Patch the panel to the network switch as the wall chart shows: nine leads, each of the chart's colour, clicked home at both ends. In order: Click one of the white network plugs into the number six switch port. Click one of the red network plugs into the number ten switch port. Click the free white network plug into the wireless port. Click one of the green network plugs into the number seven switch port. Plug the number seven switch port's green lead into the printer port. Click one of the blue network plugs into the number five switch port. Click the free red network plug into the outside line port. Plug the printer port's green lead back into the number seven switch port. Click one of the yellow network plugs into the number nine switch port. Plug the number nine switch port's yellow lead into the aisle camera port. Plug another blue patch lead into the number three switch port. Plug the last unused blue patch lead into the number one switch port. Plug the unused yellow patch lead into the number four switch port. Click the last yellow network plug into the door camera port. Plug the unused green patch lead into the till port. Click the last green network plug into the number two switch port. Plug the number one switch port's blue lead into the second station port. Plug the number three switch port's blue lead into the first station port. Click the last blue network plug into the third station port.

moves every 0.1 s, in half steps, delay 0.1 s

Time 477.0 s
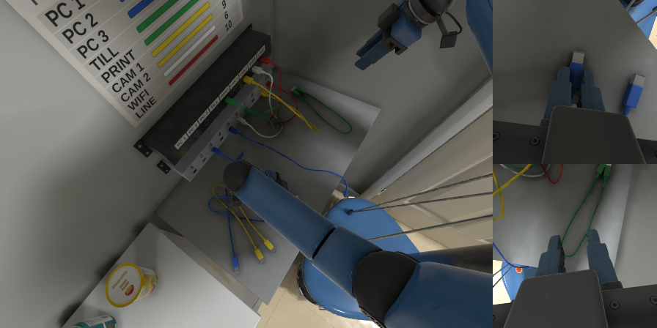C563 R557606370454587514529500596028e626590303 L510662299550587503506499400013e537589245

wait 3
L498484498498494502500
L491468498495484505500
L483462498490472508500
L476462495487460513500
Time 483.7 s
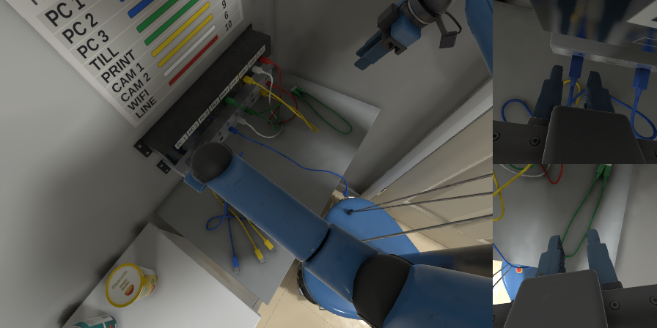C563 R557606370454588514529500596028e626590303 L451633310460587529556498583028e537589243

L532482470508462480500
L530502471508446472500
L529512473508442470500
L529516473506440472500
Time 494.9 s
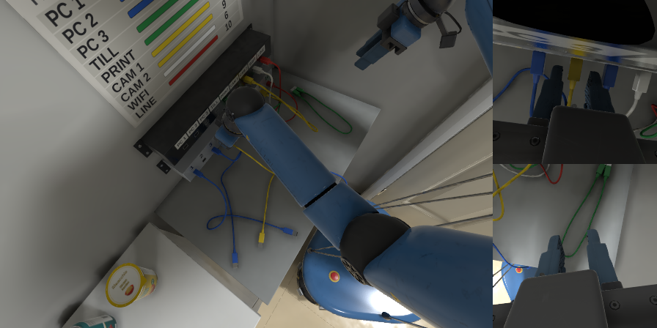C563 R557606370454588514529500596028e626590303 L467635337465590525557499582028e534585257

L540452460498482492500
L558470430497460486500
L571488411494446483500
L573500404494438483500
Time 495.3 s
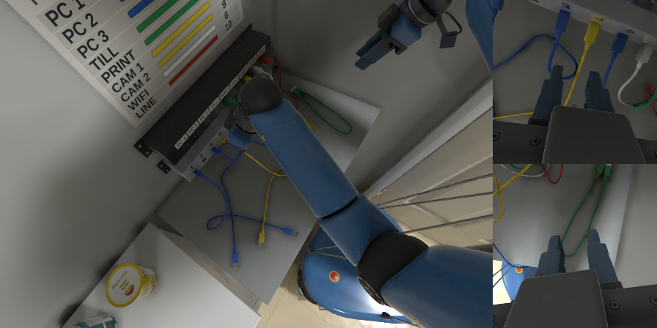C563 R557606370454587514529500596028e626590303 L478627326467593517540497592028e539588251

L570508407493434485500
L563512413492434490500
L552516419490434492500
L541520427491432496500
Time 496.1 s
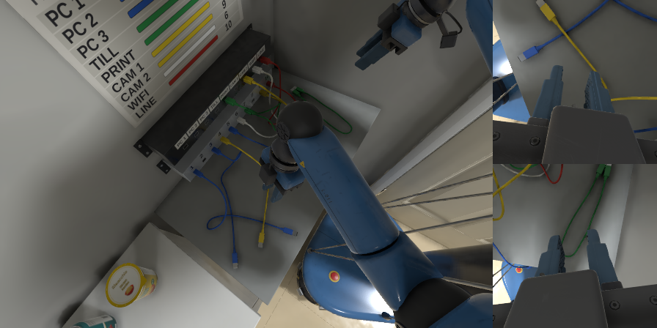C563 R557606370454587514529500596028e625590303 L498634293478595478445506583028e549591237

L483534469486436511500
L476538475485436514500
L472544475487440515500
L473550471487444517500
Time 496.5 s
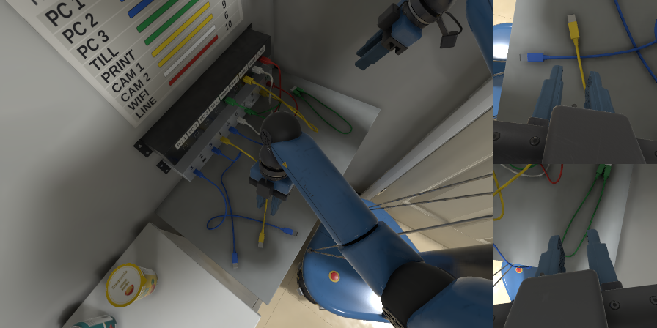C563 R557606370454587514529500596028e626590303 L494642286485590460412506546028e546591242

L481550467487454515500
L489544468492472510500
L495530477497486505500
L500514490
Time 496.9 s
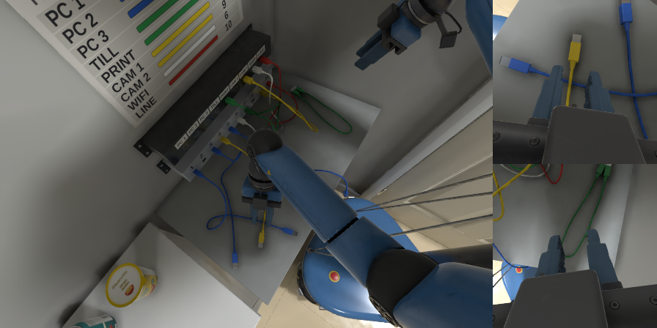C563 R557606370454587514529500596028e626590303 L490652279491586449402501519028e542590246

hold
hold
hold
L498508490504500501500
L496516480508500500500
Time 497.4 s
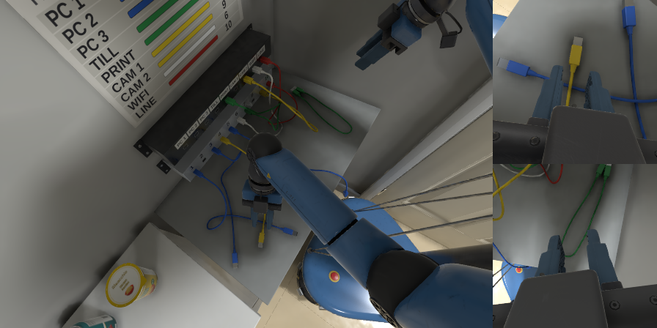C563 R557606370454587514529500596028e626590303 L490653279491585449402500517028e542590245

L496524474510502498500
L496530474508502498500
L498530480506500499500
L500524490
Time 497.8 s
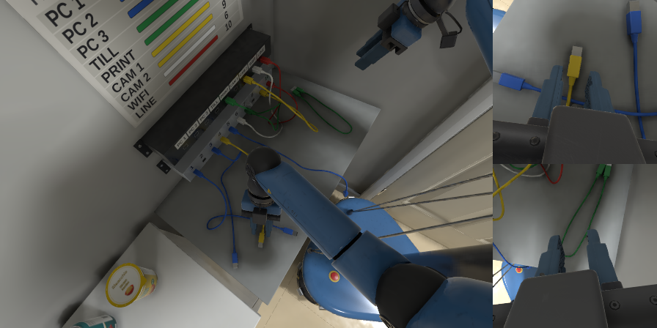C563 R557606370454587514529500596028e625590303 L489658274491589454402500518028e544591241

L500512498
hold
hold
L500500498500500500472
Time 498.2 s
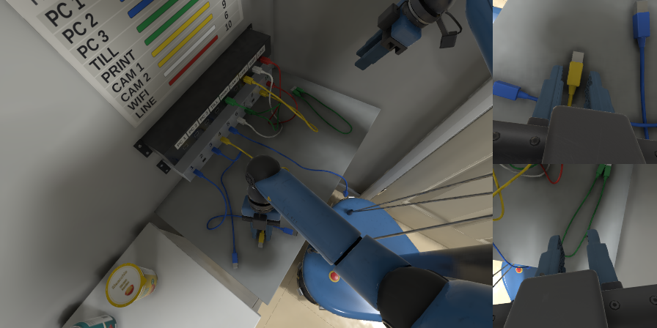C563 R557606370454587514529500596028e626590303 L489662273492589455402500518028e545591240

hold
hold
hold
hold
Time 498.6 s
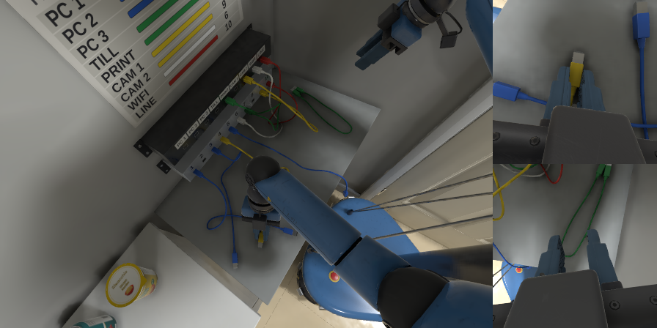C563 R557606370454587514529500596028e626590303 L489662273492589455402500518013e545591240

hold
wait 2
L504480507502506500500
L508460517504514499500
L515442531505530497500
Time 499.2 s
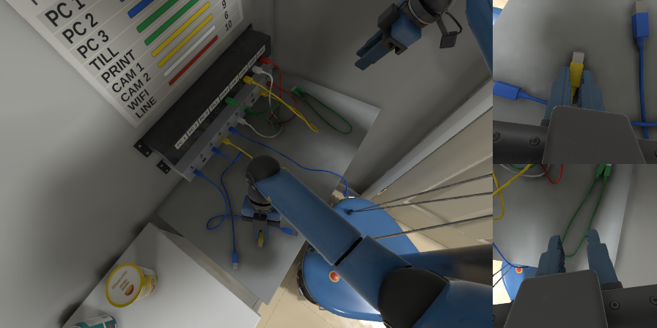C563 R557606370454587514529500596028e626590303 L489659274490590457402500521013e546591239

L524432544507548494500
L527428556509560494500
L526430564509566494500
L526434570507568494500
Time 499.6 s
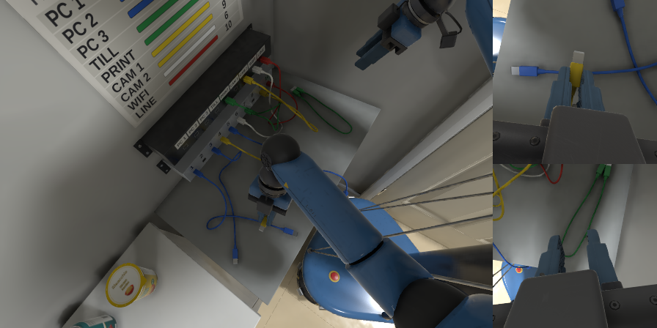C563 R557606370454587514529500596028e625590303 L494646282481592466414501551013e549591236

L525436574507568496500
L523440577506568499500
L523440579504568501500
L523442579505568503500
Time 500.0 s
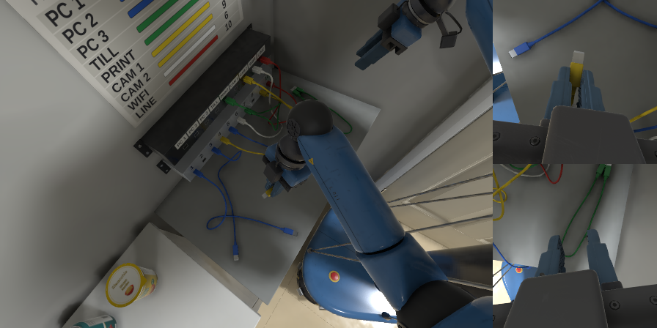C563 R557606370454587514529500596028e626590303 L499632299470594484451499587013e550591237

L522442581503568505500
L517444586502568510500
L510444592503568512500
L498448601503566512500
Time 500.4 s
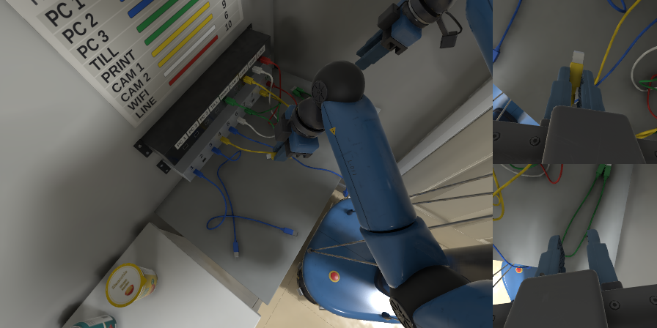C563 R557606370454587514529500596028e626590303 L504619317462592504501496600013e549591243

L485452608503564514500
L467464612501556514500
L452478609501546514500
L441498585502528510500
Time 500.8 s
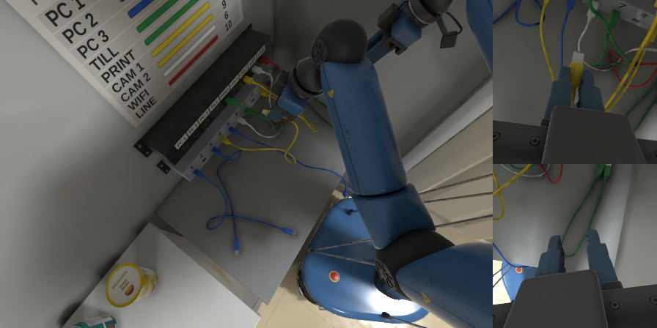C563 R557606370454587514529500596028e626590303 L500609340460588524547498588013e546588256

L441514558501510504500
L450516535
L464510522
L482506510502500500500
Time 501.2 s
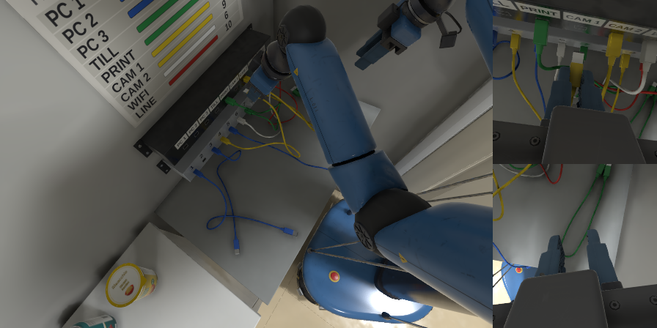C563 R557606370454587514529500596028e626590303 L487611355459587529558500582013e539582267

hold
hold
hold
hold
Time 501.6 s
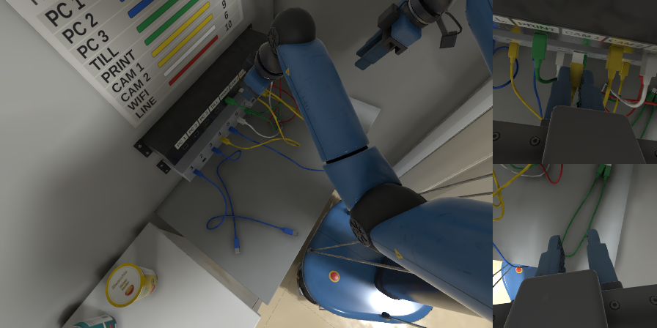C563 R557606370454587514529500596028e626590303 L486611356459586530558499581013e538582267

hold
hold
hold
hold
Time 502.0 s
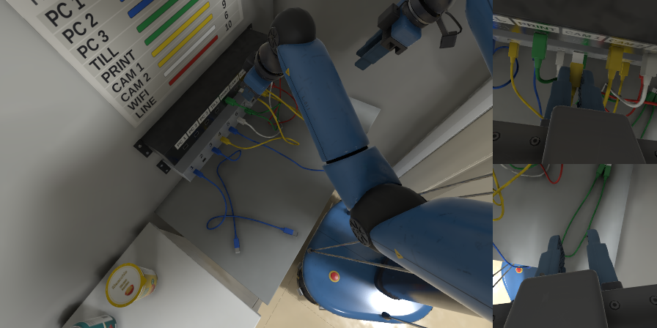C563 R557606370454587514529500596028e626590303 L486611356459586529558499582013e538582267

hold
hold
hold
hold
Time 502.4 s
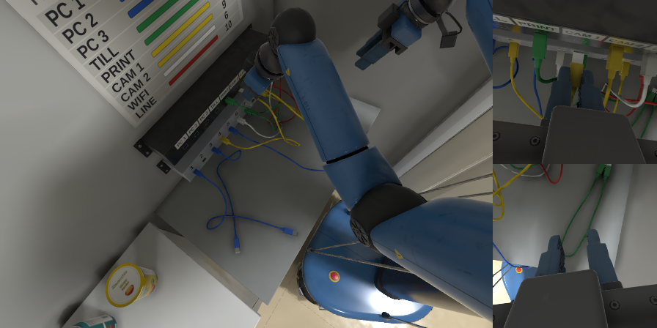C563 R557606370454587514529500596028e626590303 L486611356459586529558499582013e538582267

L493498504498500500500
L487498507
L486500509498500498500
L488500509
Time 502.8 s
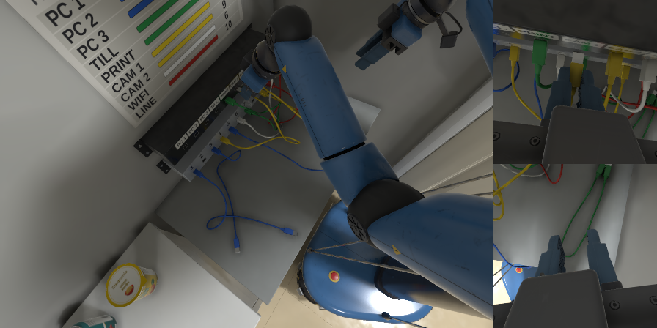C563 R557606370454587514529500596028e626590303 L484611357459587529558500582013e538581269

L488498509
L486498509
hold
hold
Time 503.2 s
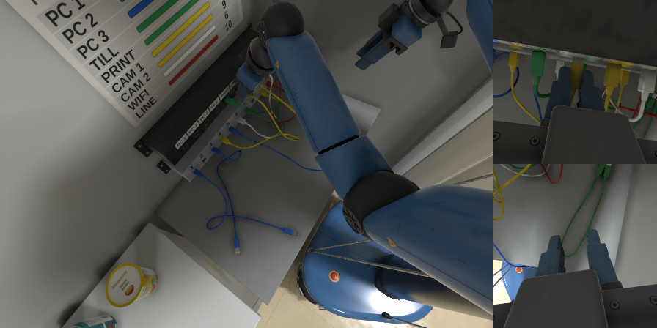C563 R557606370454587514529500596028e626590303 L482611359460587528558501582013e536580271

L495500503
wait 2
L489500506
L486500509
L482500512
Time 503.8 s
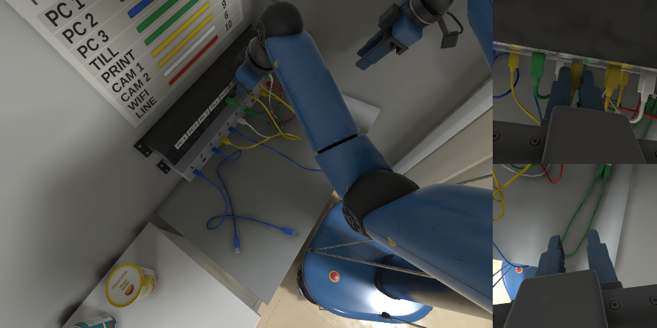C563 R558606370454587514529500596028e626590303 L482611359460588528558501581013e535579272

L480500513
hold
hold
hold
L495500503
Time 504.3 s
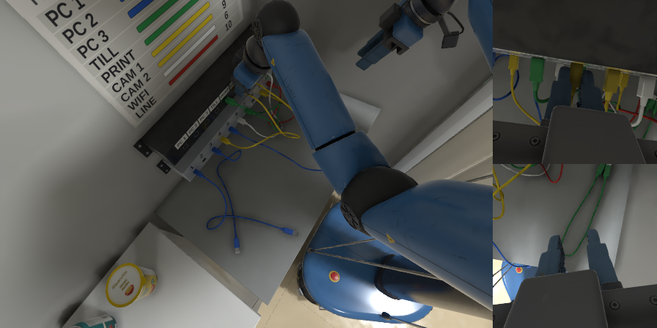C563 R558606370453587514529500596028e626590303 L481611359461588527558501581013e535579273

L500500500
L502500498
L503500497
hold
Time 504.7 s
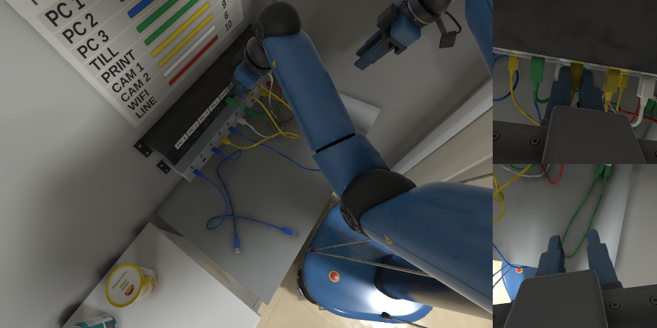C563 R557606370454588514529500596028e625590303 L481611359460587528558500582013e535579272

hold
L502500498500500500513
hold
hold
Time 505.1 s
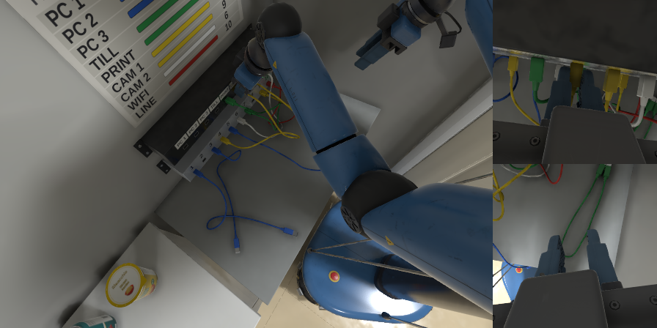C563 R557606370454587514529500596028e625590303 L481611359459587529558500581013e535580271

hold
hold
hold
L504494499
L509482494
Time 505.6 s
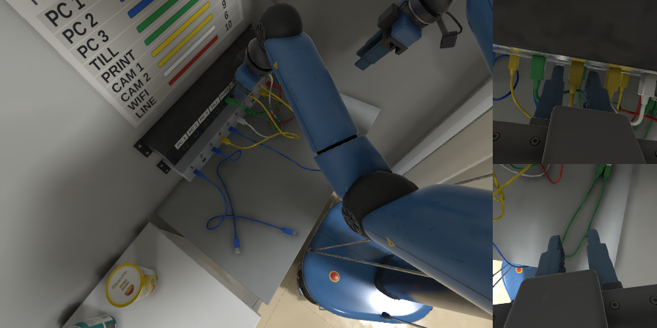C563 R557606370454587514529500596028e626590303 L481611359460587528558500582026e536580271

L512472487
L511464477
L499468466500498502500
L478486456503498505500
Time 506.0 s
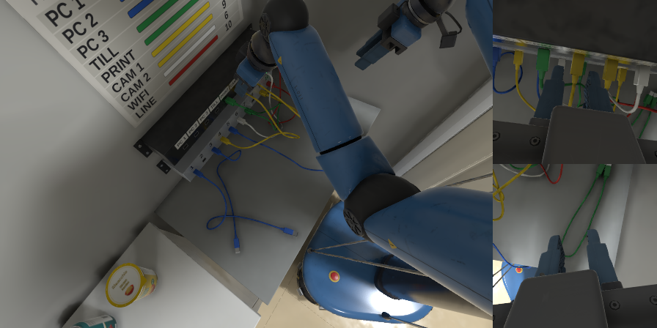C563 R557606370454587514529500596028e626590303 L483605356460587529558500581026e536581270

L467508462505500505500
L468528483
L474534502
L482528510
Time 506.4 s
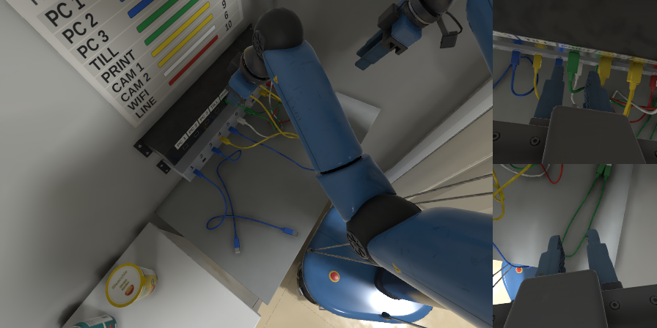C563 R557606370454587514529500596028e626590303 L478606349457585531558500582026e536583264

L490518508
L497508503
hold
hold
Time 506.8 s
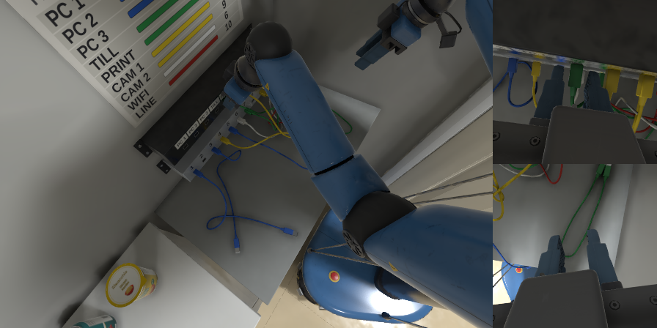C563 R557606370454587514529500596028e625590303 L475611351457585530558500582026e535583265

L502500500500500500474
L500500500
hold
hold
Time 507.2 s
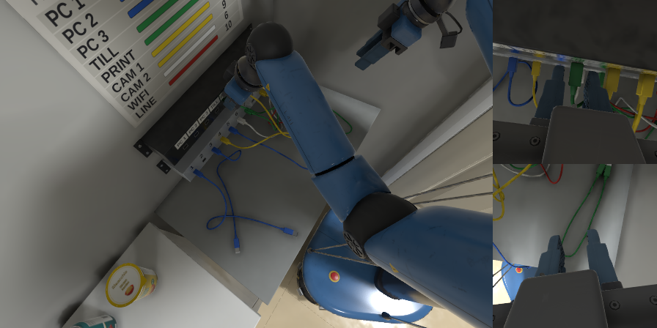C563 R557606370454587514529500596028e626590303 L475611351457585530558500582014e536583264

hold
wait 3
L498500500
L495500503
L491500506497500495500
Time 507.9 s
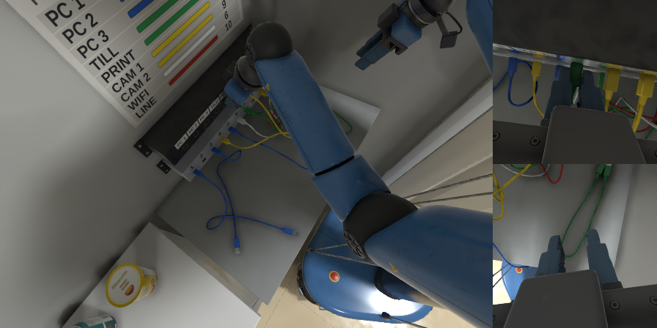C563 R557606370454587514529500596028e626590303 L475611351457585530558500582013e535583265

L490500508494500491500
L486500509
hold
L486502509504500507500
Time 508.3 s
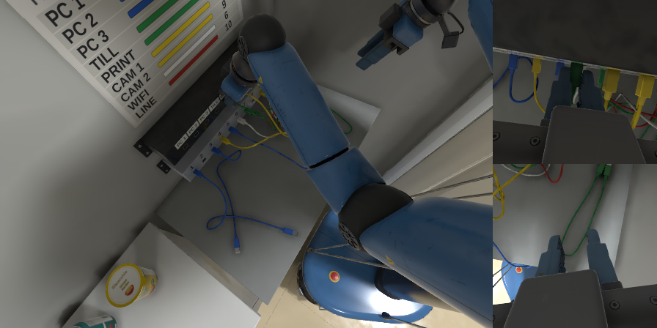C563 R558606370453587514529500596028e626590303 L475611351461588527558500582013e533581267

L486502509508500510500
L488502509509500512500
L488502509508500510500
L486500509505500503500
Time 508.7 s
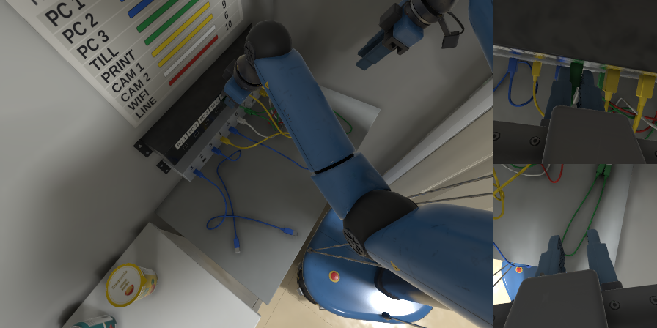C563 R558606370453587514529500596028e626590303 L475611351457585530558501582013e535582266

L486500509500500498500
hold
hold
L493500504
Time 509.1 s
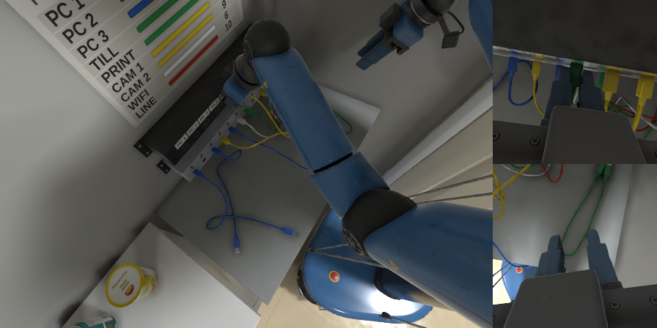C563 R558606370453587514529500596028e626590303 L475611351458586529558500582013e534582266

L498500500
L502500498
L502500498
L502500498
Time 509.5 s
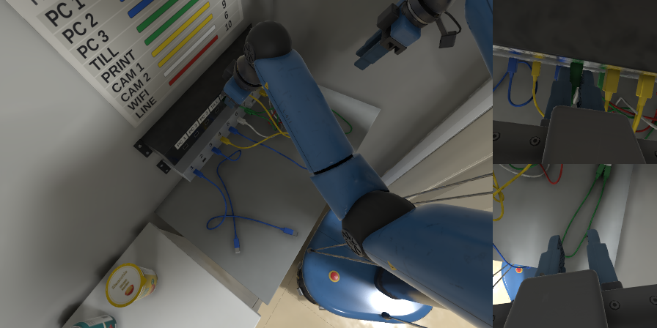C563 R557606370454588514529500596028e625590303 L475611351457585530558500582013e535583265

hold
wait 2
L503500497500500500515
hold
hold
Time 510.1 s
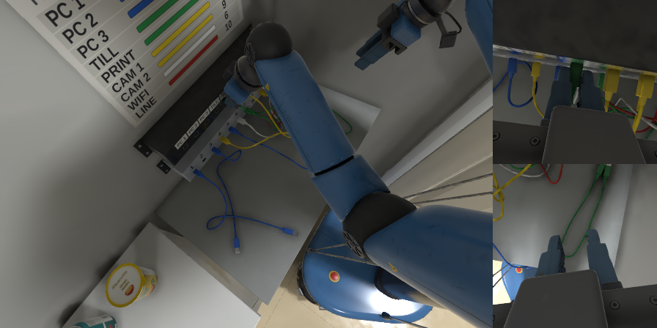C563 R557606370454587514529500596028e625590303 L475611351457585531558500582013e536583264

hold
hold
hold
R495508505500506500500 L503492497
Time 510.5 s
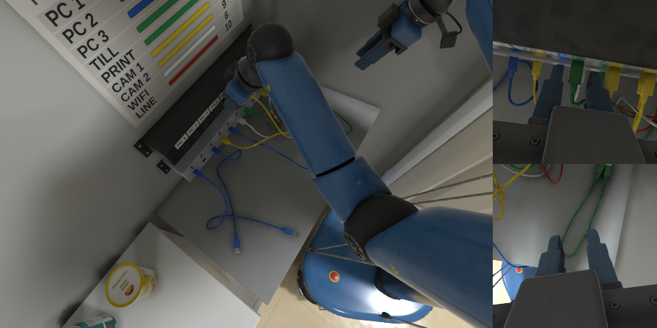C563 R557606370454587514529500596028e626590303 L475611350457585531558500582028e536583264

R485526514498516498500 L508478492
R471546525498526498500 L517464482
R459564536498536500500 L524454470498500498500
R450576544500542500500 L522460444495502497500
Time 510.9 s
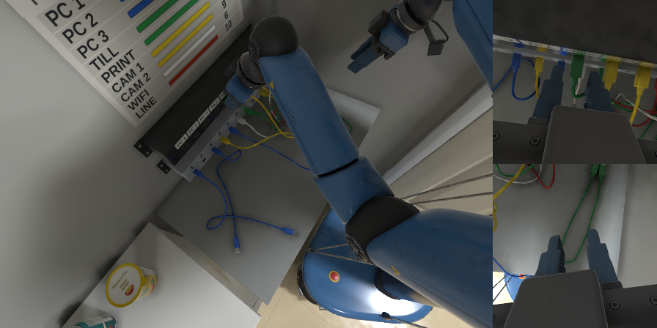C563 R554612373456588518539501592028e626590305 L477607348457585531558500582028e537584263

R445584547502544502500 L512480407492506493500
R443586549505540505500 L505496382492508492500
R441588550510534506500 L501504373492510493500
R443584547510528506500 L499508373492512493500
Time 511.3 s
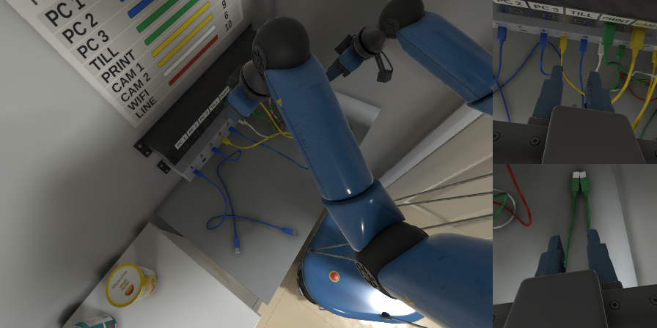C563 R542630383463587532566501575028e622591312 L481601330462588529561501579028e539588253

R447578546508522508500 L499508375494512493500
R456568542508514507500 L499508375497512495500
R468552532505508505500 L499510375500512498500
R482532518 L497510376502512500500
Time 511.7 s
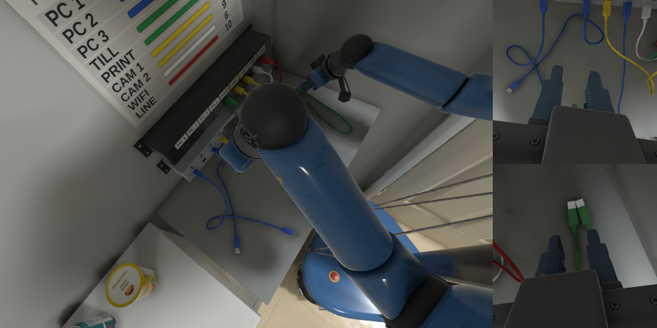C563 R530648393465583543577500563028e613592319 L481603303468590529568500573028e547591237

R493512508 L497510376502514500500
L496510380502514502500
L496510386503512505500
L497508400503510505500
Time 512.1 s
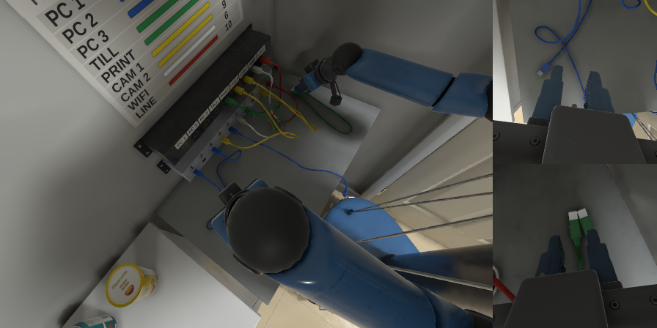C563 R528652396465583544578500562028e611592321 L481605276472589534576499566028e560592226

L496506425503506505500
L496506454501504504500
L497504478
hold
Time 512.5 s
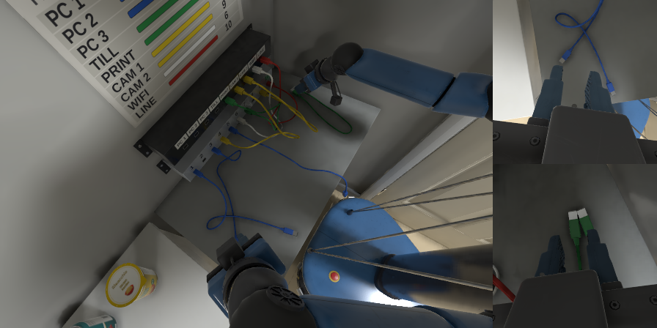C563 R528652396465583544578500562028e611592321 L480606260471587539579500561028e568591228

hold
hold
hold
R500506498502502502486
R499512496
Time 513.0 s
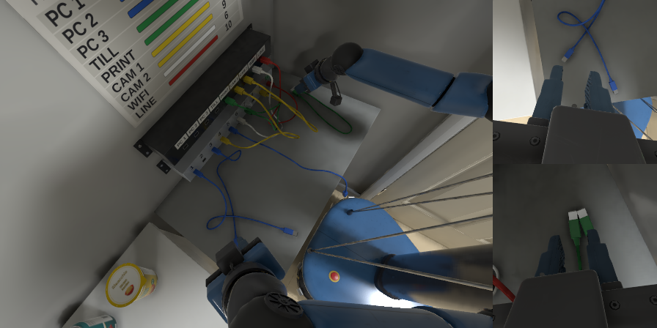C563 R528652396465583544578500562028e611592321 L480606259471588538579500561028e568591228

R499510496
R500504498500502502500
R500514498503502503500
R499524496505502503500
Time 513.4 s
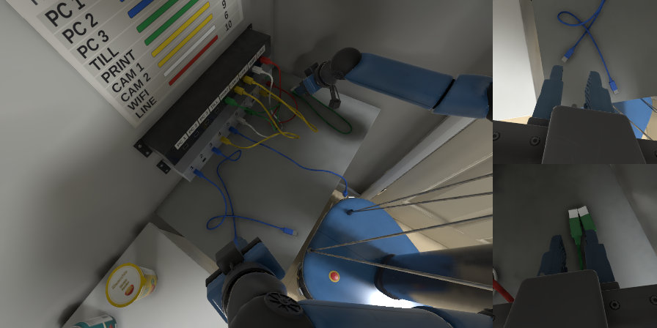C563 R528654395465582546579500561017e611592321 L480606259471588538579500561028e568591228

R501526496
R501524496502502502500
R500520498
R500516498500500502514
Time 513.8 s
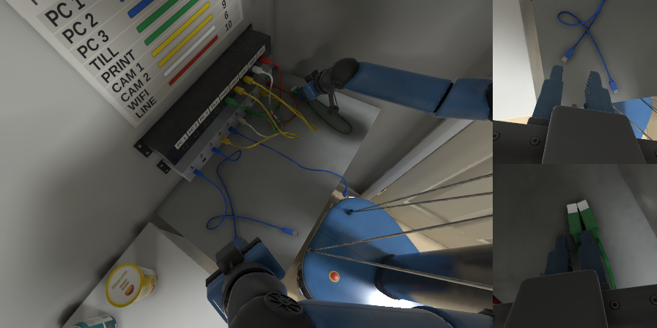C563 R528659394464580548580500560014e611592321 L480606259470588538579500561028e568591228

R500508500
R500502500
hold
hold
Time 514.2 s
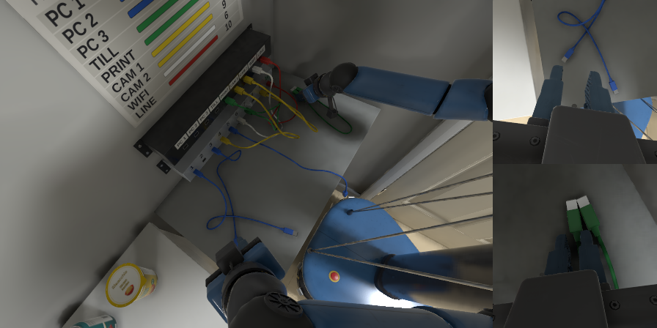C563 R527661394463579549580500560014e611592321 L480606259470588538579500561028e568591228

hold
R502500502
R508500507
R512500510
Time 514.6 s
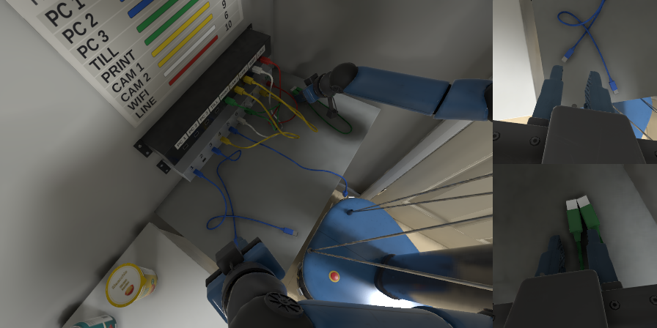C563 R528661394463579548580500560028e611592321 L480606259471588538579500561028e568591228

R510498506
hold
hold
hold
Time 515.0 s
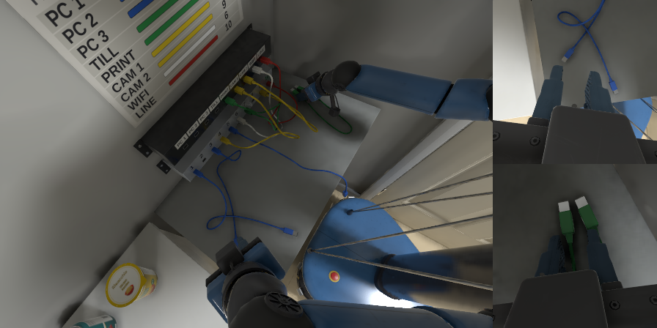C563 R529661396463579548580501560028e612592321 L480606259470588538579500561028e568591228

hold
hold
R500500498
hold
hold
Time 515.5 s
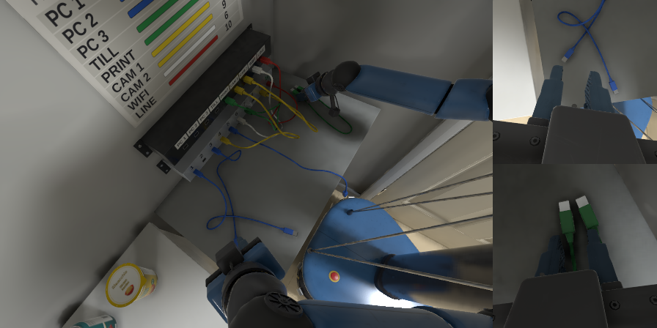C563 R529661395463579548580500560028e612592321 L480606259470588538579500561028e568591228

R500500500
hold
R498500500500500500493
R496498501
R493498504502502500500
